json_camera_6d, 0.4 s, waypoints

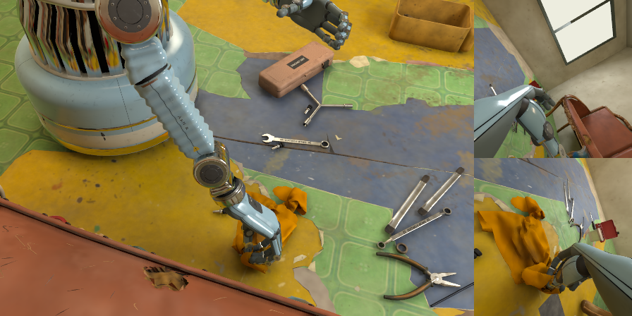R 29 200 834, -38 82 42, 92 29 27, 0, tips 15 85 124, 25 96 126, 6 97 127, -11 92 122, -28 95 107. L 158 -291 819, -42 58 -69, -90 -38 23, 108, tips 16 -23 126, 25 -155 127, 7 -155 127, -11 -156 122, -28 -156 103. Camera 836, 1 -62 -78
{"right": {"position": [0.029, 0.200, 0.834], "rotation": [-0.101, -0.492, 0.865, 0.919, 0.287, 0.270], "gripper": 0.000, "thumb": [0.015, 0.085, 0.124], "index": [0.025, 0.096, 0.126], "middle": [0.006, 0.097, 0.127], "ring": [-0.011, 0.092, 0.122], "little": [-0.028, 0.095, 0.107]}, "left": {"position": [0.158, -0.291, 0.819], "rotation": [0.124, -0.719, -0.684, -0.897, -0.376, 0.233], "gripper": 0.108, "thumb": [0.016, -0.023, 0.126], "index": [0.025, -0.155, 0.127], "middle": [0.007, -0.155, 0.127], "ring": [-0.011, -0.156, 0.122], "little": [-0.028, -0.156, 0.103]}}

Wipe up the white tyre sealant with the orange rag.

{"right": {"position": [0.095, 0.170, 0.836], "rotation": [-0.225, -0.439, 0.870, 0.930, 0.170, 0.327], "gripper": 0.000, "thumb": [0.018, 0.099, 0.118], "index": [0.023, 0.086, 0.123], "middle": [0.006, 0.091, 0.125], "ring": [-0.011, 0.092, 0.122], "little": [-0.028, 0.096, 0.106]}, "left": {"position": [0.158, -0.292, 0.819], "rotation": [0.123, -0.719, -0.684, -0.897, -0.375, 0.233], "gripper": 0.108, "thumb": [0.016, -0.023, 0.126], "index": [0.025, -0.155, 0.127], "middle": [0.007, -0.155, 0.127], "ring": [-0.011, -0.156, 0.122], "little": [-0.028, -0.156, 0.103]}}
